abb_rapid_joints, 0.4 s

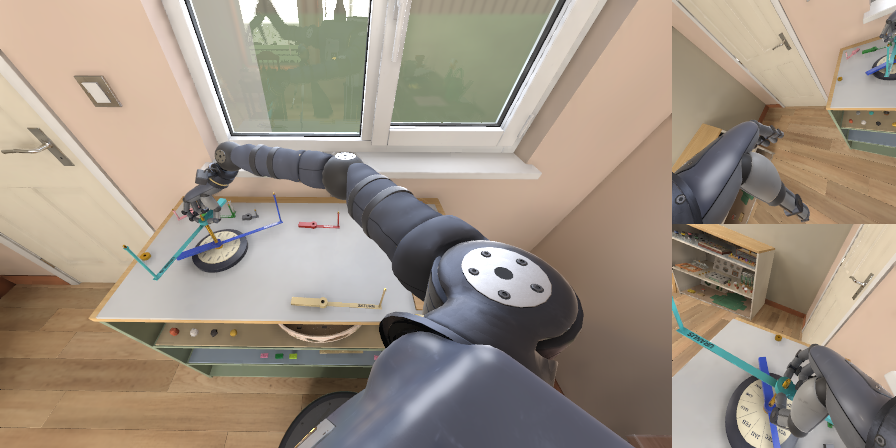R joints 80 25 -83 51 109 -54 -18, 697 -109 138, -18 25 -95, 78 63 2, 11, tips 18 28 107, 18 64 108, 6 45 63, -10 43 56, -22 42 51. L joints 29 89 7 121 89 -91 30, 415 401 372, 0 0 -100, -100 0 0, 96, tips 15 12 123, 21 -106 124, 4 -106 125, -13 -107 122, -28 -104 102. Torso joints 692. Base. Head -45 46. Camera 107 -57 605, 49 -49 -72, -71 -71 0
T_ROB_R: MoveAbsJ [79.6,25.4,-82.5,50.9,109.4,-54.1,-18.0], vmax, fine, tool0;
T_ROB_R: g_MoveTo 11.4;
T_ROB_R: Set_thumb [17.7,28.0,106.9];
T_ROB_R: Set_index [17.7,64.0,108.3];
T_ROB_R: Set_middle [6.4,44.9,63.0];
T_ROB_R: Set_ring [-10.5,43.1,55.5];
T_ROB_R: Set_little [-22.0,41.9,50.5];
T_ROB_L: MoveAbsJ [29.5,88.6,7.4,120.5,88.8,-90.6,30.4], vmax, fine, tool0;
T_ROB_L: g_MoveTo 96.0;
T_ROB_L: Set_thumb [15.0,12.0,123.1];
T_ROB_L: Set_index [21.1,-105.6,124.2];
T_ROB_L: Set_middle [4.0,-106.2,125.3];
T_ROB_L: Set_ring [-12.6,-106.9,121.5];
T_ROB_L: Set_little [-28.2,-104.4,102.2];
Set_torso [692.3];
Set_base [0.0,0.0,0.0];
Set_head [-45.0,45.9];

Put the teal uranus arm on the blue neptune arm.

T_ROB_R: MoveAbsJ [78.8,25.0,-82.3,50.1,109.4,-53.7,-18.8], vmax, fine, tool0;
T_ROB_R: g_MoveTo 0.0;
T_ROB_R: Set_thumb [18.2,36.2,103.2];
T_ROB_R: Set_index [19.9,53.9,103.5];
T_ROB_R: Set_middle [6.4,44.9,62.9];
T_ROB_R: Set_ring [-10.7,43.4,55.3];
T_ROB_R: Set_little [-21.6,41.9,50.5];
T_ROB_L: MoveAbsJ [29.5,88.8,7.3,120.5,88.9,-90.4,30.4], vmax, fine, tool0;
